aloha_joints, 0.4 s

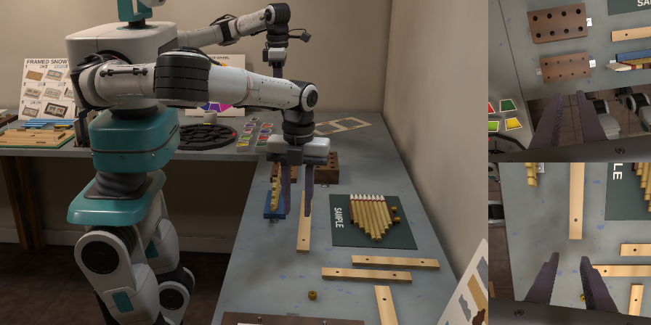R joints 105 45 -115 102 -83 74 -25, 464 -227 128, 0 0 -100, 98 -19 0, 35. L joints 94 59 -77 113 -82 104 -127, 408 269 249, 0 0 -100, -4 -100 0, 24. Torso joints 394. Base. Camera 447 -1201 628, -9 92 -37, 100 9 -3
[1.635, 1.030, -1.351, 1.973, -1.430, 1.808, -2.219, 0.19, 1.827, 0.786, -2.011, 1.779, -1.441, 1.283, -0.444, 0.27, 0.394, 0.000, 0.000, 0.000]

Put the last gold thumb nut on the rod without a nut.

[1.636, 1.030, -1.351, 1.972, -1.430, 1.809, -2.219, 0.19, 1.784, 0.953, -2.020, 1.656, -1.467, 1.289, -1.142, 0.27, 0.394, 0.000, 0.000, 0.000]
